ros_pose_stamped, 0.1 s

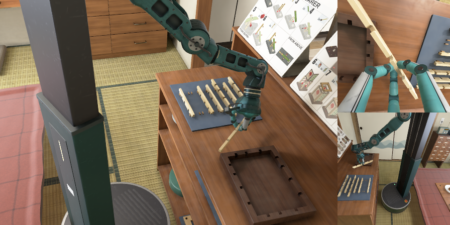R 421 -294 861, 3 11 -99, 73 68 10, 3, tips 0 -6 151, 14 8 152, -5 3 152. Base. Camera -449 -806 1724, 53 56 -64, 75 -66 4
pose: {position: {x: 0.4211, y: -0.2935, z: 0.8608}, orientation: {x: -0.397, y: -0.916, z: -0.057, w: 0.010}}
gripper: {position: 0.0025}
thumb: {thumb_x: 0.0000, thumb_y: -0.0062, thumb_z: 0.1513}
index: {index_x: 0.0143, index_y: 0.0082, index_z: 0.1520}
middle: {middle_x: -0.0052, middle_y: 0.0030, middle_z: 0.1518}
base: {forward: 0.0000, left: 0.0000, turn_left: 0.000}

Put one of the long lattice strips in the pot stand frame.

pose: {position: {x: 0.4131, y: -0.3440, z: 0.8547}, orientation: {x: -0.206, y: -0.978, z: -0.036, w: 0.009}}
gripper: {position: 0.0225}
thumb: {thumb_x: 0.0000, thumb_y: 0.0158, thumb_z: 0.1371}
index: {index_x: -0.0149, index_y: -0.0087, index_z: 0.1300}
middle: {middle_x: 0.0222, middle_y: -0.0127, middle_z: 0.1276}
